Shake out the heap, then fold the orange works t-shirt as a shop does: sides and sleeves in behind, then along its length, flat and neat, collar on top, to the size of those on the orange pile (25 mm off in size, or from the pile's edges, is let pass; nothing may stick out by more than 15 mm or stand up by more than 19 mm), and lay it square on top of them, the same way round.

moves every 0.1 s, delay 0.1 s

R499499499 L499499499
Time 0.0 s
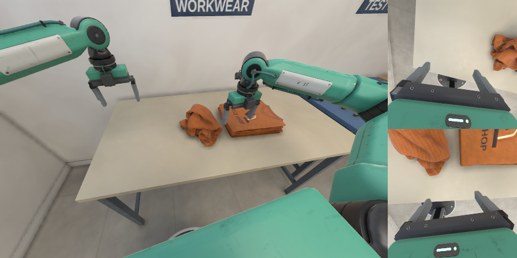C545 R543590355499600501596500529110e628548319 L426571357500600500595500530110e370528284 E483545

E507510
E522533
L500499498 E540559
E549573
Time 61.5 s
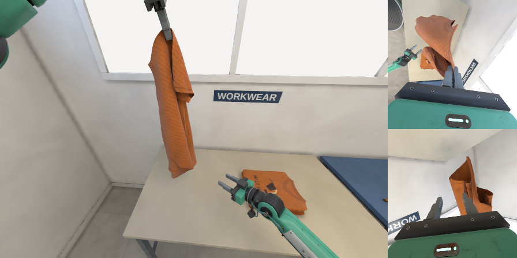C533 R533639350436526572425500434050e621640234 L477496377520591537494463593002e410496301 E498533

hold
hold
hold
hold
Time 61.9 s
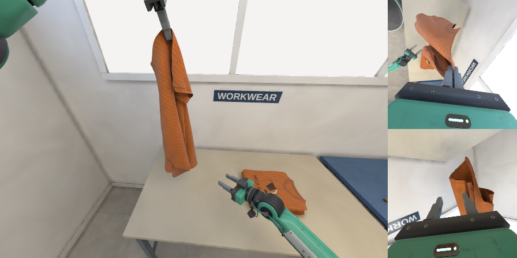C533 R533639350436526572425500434050e621640234 L477496377520591537494463593002e410496301 E498533

hold
hold
hold
hold
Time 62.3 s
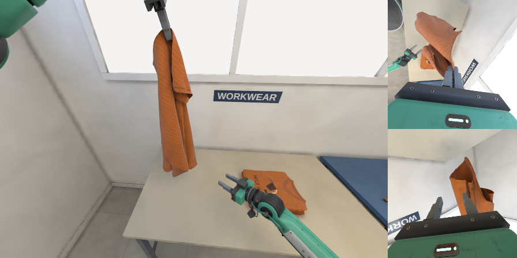C533 R533639350436526572425500434050e621640234 L477496377520591537494463593002e410496301 E498533

hold
hold
hold
hold
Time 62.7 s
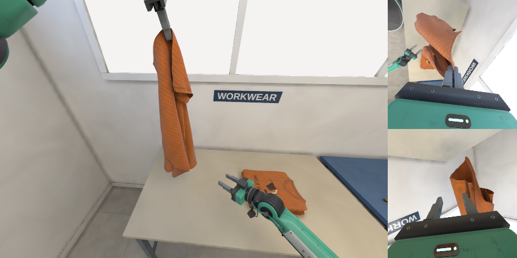C533 R533639350436526572425500434050e621640234 L477496377520591537494463593002e410496301 E498533

hold
hold
hold
hold
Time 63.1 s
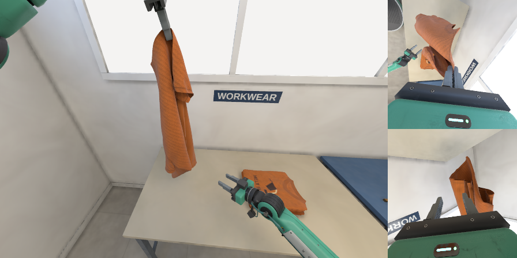C533 R533639350436526572425500434050e621640234 L477496377520591537494463593002e410496301 E498533

hold
hold
hold
hold
R493502501501498501500
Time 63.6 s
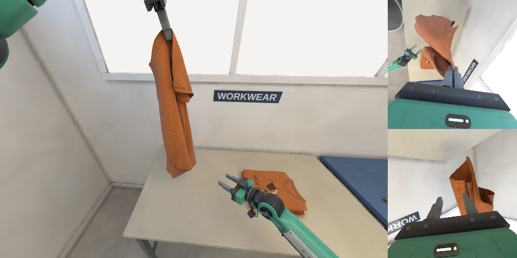C533 R533639350436526572425500434050e621640234 L477496377520591537494463593002e410496301 E498533

R485504504502495503497
R477507508504492505500 L499499499
R473508510504490506500
R478507508504492505500
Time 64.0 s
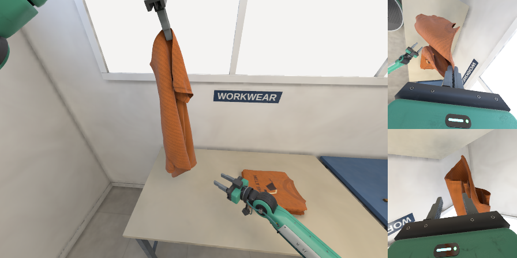C533 R526642352429520568431499428050e622639240 L477496377520591537494463593002e410496301 E498533

R486505505503495503500
R489503502502496502497
R487501501502495502500
R485501502502495503500
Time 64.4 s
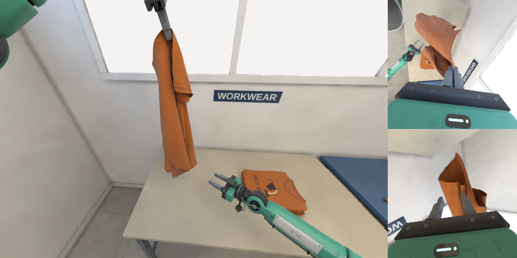C533 R520644355423514562437499423045e627632253 L477496377520591537494463593002e410496300 E498533

R488504505501496502500
R489507507502496502500
R483507506503494504500
R478507506504492505496
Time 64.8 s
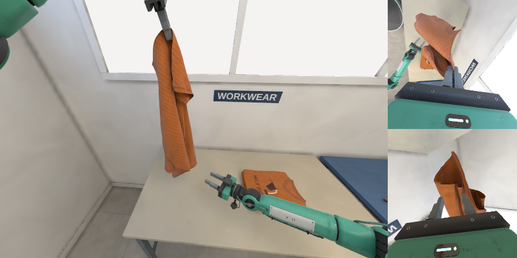C533 R515646357419508558442499419045e633615273 L477496377520591537494464593002e410496300 E498533

R474509507504490505500
R474509507504490505500
R479507506503493504500
R486504504502496502500
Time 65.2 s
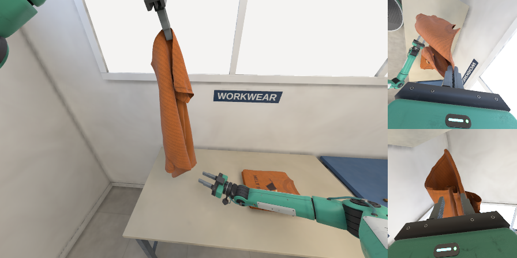C533 R506650361412498547453499412041e626608290 L477496377520591537494463593002e410496300 E498533

R493501501501498501500
hold
hold
hold
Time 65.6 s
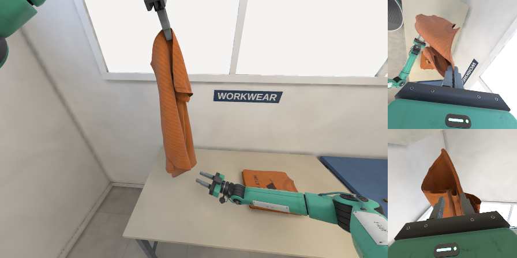C533 R503651362410496544456500410041e622608294 L477496376520591537494463593002e410496300 E498533

hold
hold
hold
hold
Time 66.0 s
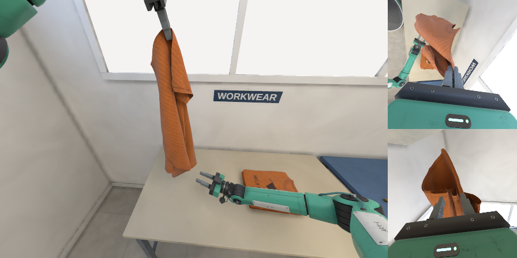C533 R503651362411497544455500410041e622608294 L477496377520591537494463593002e410496300 E498533

hold
hold
hold
hold
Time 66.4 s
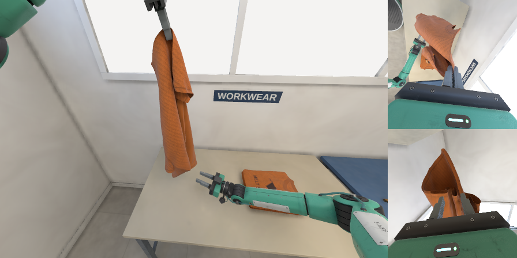C533 R503651362411497544455500410041e622609294 L477496377520591537494463593002e410496300 E498533

hold
hold
hold
hold
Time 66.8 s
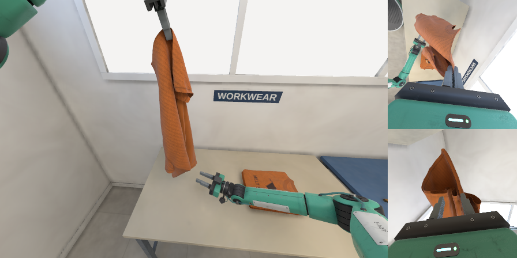C533 R503651362411497545455500410041e622609294 L477496377520591537494463593002e410496300 E498533

hold
hold
hold
hold
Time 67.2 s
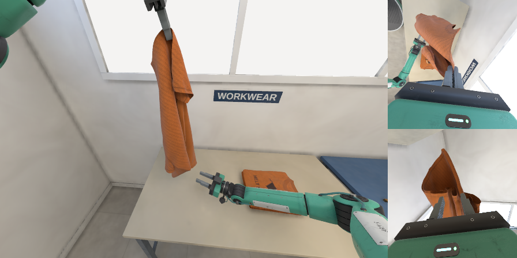C533 R503651362411497545455500410041e622609294 L477496377520591537494463593002e410496300 E498533

R497493499500500500497
R494486500
R491479501500500500495
R487477502500500500492
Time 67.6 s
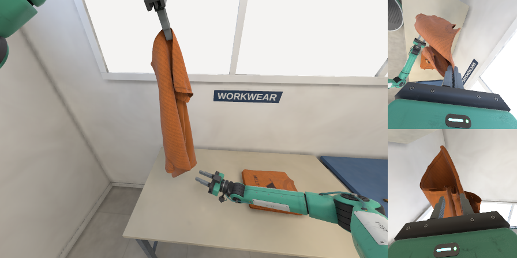C533 R502647362411497545455500411033e622608294 L477496377520591537494463593002e410496300 E498533

R483479505
R479483507
R481490508
R486495506
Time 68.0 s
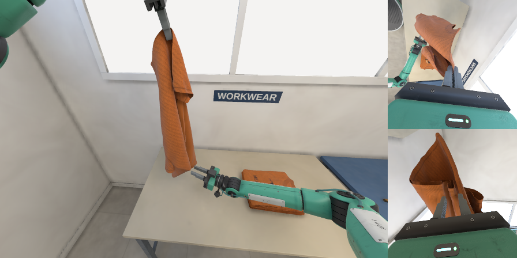C533 R495640365411496545455499411030e620608297 L477496377520591537494463593002e410496300 E498533

R492498502
hold
hold
hold
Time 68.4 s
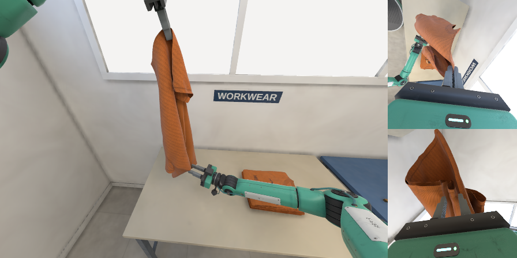C533 R492639366411496545455500411030e617609298 L477496376520591537494463593002e410496300 E498533

hold
R499499499
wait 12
R495499501
R490499503
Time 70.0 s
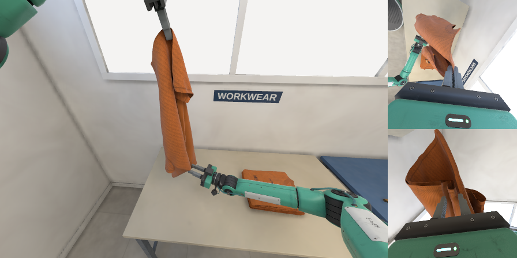C533 R492639367411496545455500411030e617609298 L477496377520591537494463593002e410496300 E498533

R485500506
R483501507
R485500506
R490500504500500499497
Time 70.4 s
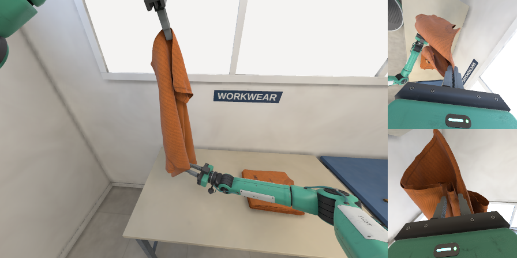C533 R487640369411496545455500410030e612611301 L477496377520591537494463593002e410496300 E498533

R495499501
R498499499500500500500
hold
hold
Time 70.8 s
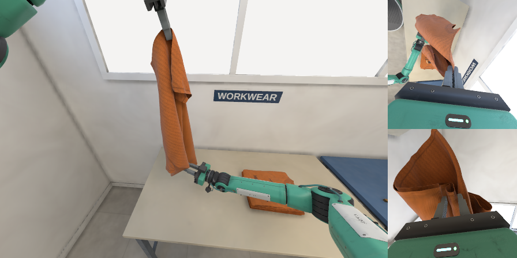C533 R484640371410497544456500410027e610611302 L477496376520591537494463593002e410496300 E498533

hold
hold
R500499499500500500490
R500499499500500500490
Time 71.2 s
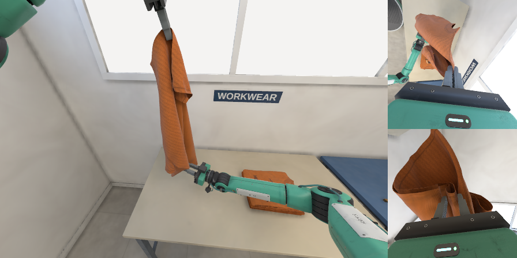C533 R484640371410497544456500410027e610611302 L477496376520591537494463593002e410496300 E498533

R500499498501500500490
R499499498501500500492
R499499498500500500492
hold
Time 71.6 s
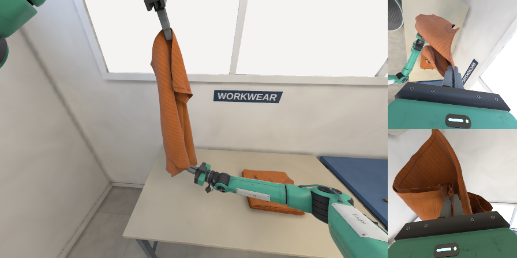C533 R485640371410496544456500410007e610611302 L477496376520591537494463593002e410496300 E498533

R500499499500500500495
hold
hold
hold
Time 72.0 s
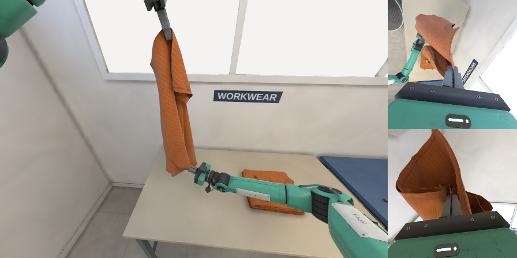C533 R485640371410497544456500410002e610611303 L477496376520591537494463593002e410496300 E498533

hold
hold
hold
hold
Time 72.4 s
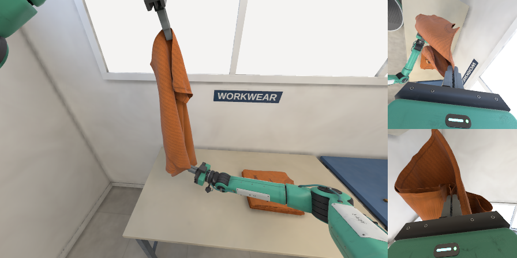C533 R485640371410497544456500410002e610611303 L477496376520591537494463593002e410496300 E498533

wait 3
R503496501499501496500 L496499498500500499500
R507494504499502492500 L491500497500500498500
R513491507499503489500 L486500497499501497500
R515488507498503486500 L482500497499502497500e487505499
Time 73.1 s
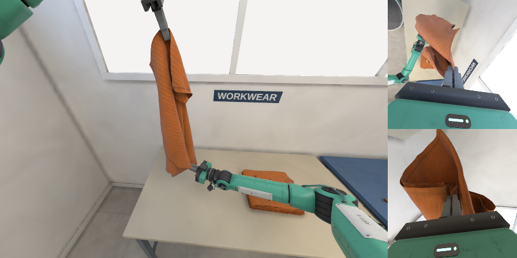C533 R487639372411504546454502411002e612611302 L474496376521590537493464593002e408496300 E498533

R519486507497503485500 L479499497499503497500e485505498
R521484507497503484500 L478497496499502497500
R523482506497503484500 L475494496499502497500
R524480506497503484500 L473492497499502497500
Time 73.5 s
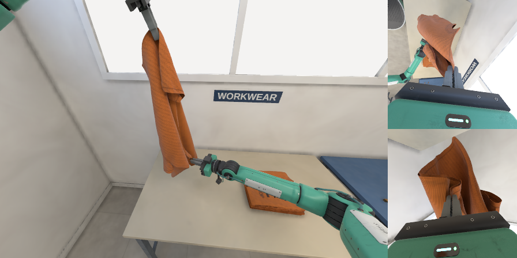C533 R495633376417524550451509413002e617611297 L466496376526590535495466594002e401498299 E498533

R526478504496502484500 L469494497499503496500
R526476502495501484500 L467497496499503496500
R527473501495501484500 L465499496499502496500
R527472499495500485500 L463500496499502496500e480508495
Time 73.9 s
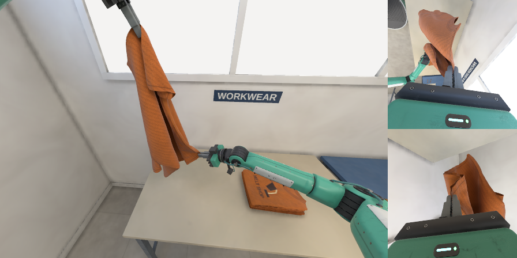C533 R506624378426545550451514414002e623602297 L454495375533589532497467594002e393501297 E498533

R529469497494499485500 L461504496498503497500e479510494
R530468496493498485500 L460507496498503497500
R531465494493497485500 L460512497499503496500
R531465493493496486500 L461518499499502496500
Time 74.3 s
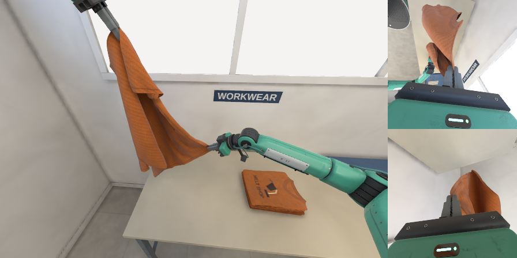C533 R519612377437564544456517412002e628588300 L438497374538588529499469595002e383506295 E498533

R528464492493496487500 L463522499499502496500
R528463490493495487500 L466525499498503497500
R528462488493494488500 L471529499499503497500e478522494
R528462488493494488500 L477531500499502497500e480521494
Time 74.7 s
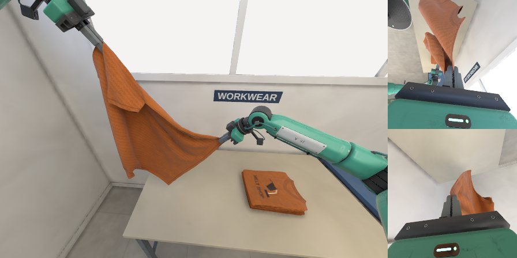C533 R531597374448579533464515408002e631575300 L423507375544586526501471596002e372515292 E498533

R528461487492493489500 L481533499499502496500e481523495
R528462486493493489500 L486533499498503496500e485523498
R529463486494493489500 L493534499498503497500e487522497
R531465487496494489500 L501532499499502497500
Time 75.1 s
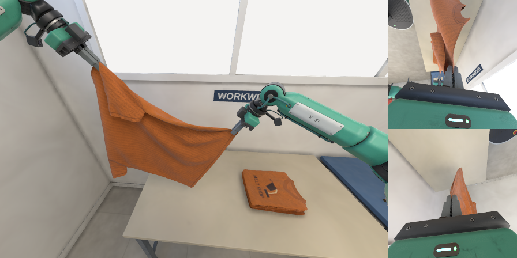C533 R542581369459589520475510404002e632564301 L416521375549584523503472596002e363524289 E498533

R535465488497494488500 L510531497499502497500
R535466488499495488500 L516529495499502497500
R531463489501495490500 L515527495499502497500
R524460491504495492500 L511525495499502497500
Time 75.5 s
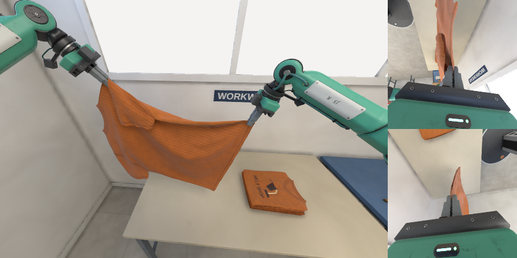C533 R556567364473595514484510402002e633555299 L420535374553582520505473596002e359532287 E498533

R517455493508495495500e501478495 L507522496499503497500
R511455494510496498500 L504518496499503497500
R506463495509497500500 L502512496499502497500
R503473497507498501500 L501507497
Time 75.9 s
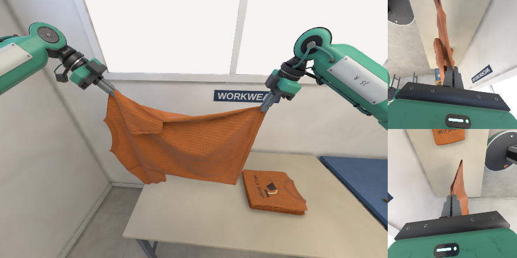C533 R562550362477595523491522403002e634547297 L422544373558580517507474596002e356538287 E498533

R501486499
R501495499
hold
hold
